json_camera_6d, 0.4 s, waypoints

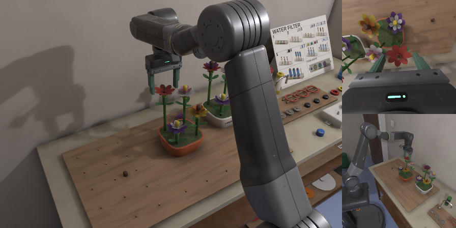R -23 -91 992, 0 80 60, -88 29 -38, 78. Base. Camera 794, 0 -80 -60
{"arm": {"position": [-0.023, -0.091, 0.992], "rotation": [0.472, 0.532, -0.703, -0.881, 0.285, -0.377], "gripper": 0.078}, "base": [0.000, 0.000, 0.000]}

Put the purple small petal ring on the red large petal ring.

{"arm": {"position": [-0.026, -0.127, 1.024], "rotation": [0.326, 0.567, -0.757, -0.946, 0.196, -0.260], "gripper": 0.052}, "base": [0.000, 0.000, 0.000]}
